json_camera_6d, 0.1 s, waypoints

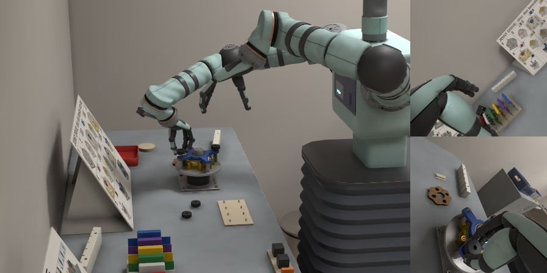R -74 40 2061, 0 94 34, 74 -22 63, 21, tips 12 21 104, 18 55 105, 4 55 105. L 46 -67 1530, -1 94 34, 99 -3 11, 81, tips 13 10 103, 18 -89 104, 3 -90 105. Base. Camera 859, 0 -94 -34
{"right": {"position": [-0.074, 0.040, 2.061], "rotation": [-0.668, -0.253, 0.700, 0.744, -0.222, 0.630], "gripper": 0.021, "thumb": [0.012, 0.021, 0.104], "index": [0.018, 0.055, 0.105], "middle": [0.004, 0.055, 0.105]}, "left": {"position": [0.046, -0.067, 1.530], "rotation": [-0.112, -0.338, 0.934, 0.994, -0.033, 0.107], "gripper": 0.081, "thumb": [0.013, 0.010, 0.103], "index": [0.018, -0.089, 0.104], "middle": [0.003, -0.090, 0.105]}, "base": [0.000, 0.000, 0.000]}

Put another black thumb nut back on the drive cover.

{"right": {"position": [-0.074, 0.045, 2.061], "rotation": [-0.668, -0.254, 0.700, 0.744, -0.221, 0.630], "gripper": 0.006, "thumb": [0.014, 0.032, 0.102], "index": [0.017, 0.047, 0.103], "middle": [0.003, 0.053, 0.105]}, "left": {"position": [0.046, -0.067, 1.531], "rotation": [-0.111, -0.337, 0.935, 0.994, -0.035, 0.106], "gripper": 0.081, "thumb": [0.013, 0.010, 0.103], "index": [0.018, -0.089, 0.104], "middle": [0.003, -0.090, 0.105]}, "base": [0.000, 0.000, 0.000]}
